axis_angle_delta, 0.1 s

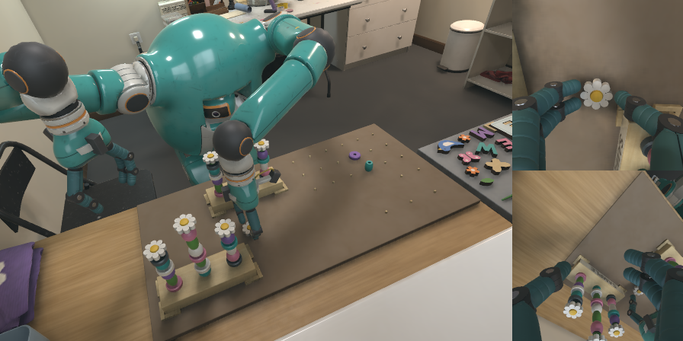R 402 -382 215, -1 1 -100, -54 84 1, 60, tips 0 -39 145, 12 38 147, -12 38 146. L 500 -164 40, 0 0 -100, 98 -22 0, 37, tips 0 28 145, 12 -27 146, -12 -26 146. Base. Camera 909 -345 581, -67 35 -65, 55 83 -12

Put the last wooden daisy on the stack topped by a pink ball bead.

right position: 0.0 0.0 0.0; gripper: 6.0; thumb: 0.0 0.0 0.0; index: 0.0 0.0 0.0; middle: 0.0 0.0 0.1
left position: 0.0 -0.1 -0.6; rotation: -0.54 -0.83 0.16 0.1; gripper: 3.1; thumb: 0.0 -0.4 0.0; index: 0.0 0.4 0.0; middle: 0.0 0.4 0.0
base: 0.0 0.0 0.0
